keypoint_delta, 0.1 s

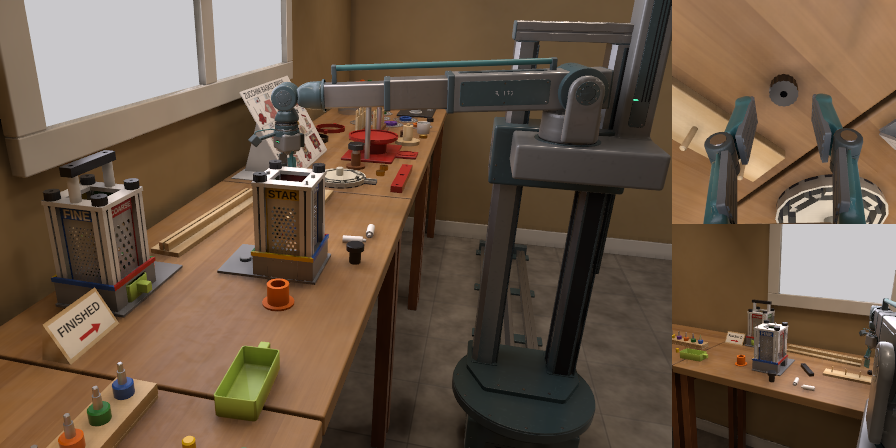R -128 458 1477, 0 100 0, -51 0 86, 42. Base. Camera 508, 1 37 93, 100 -2 0

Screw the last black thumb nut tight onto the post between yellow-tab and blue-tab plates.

R499509499501500500501500501
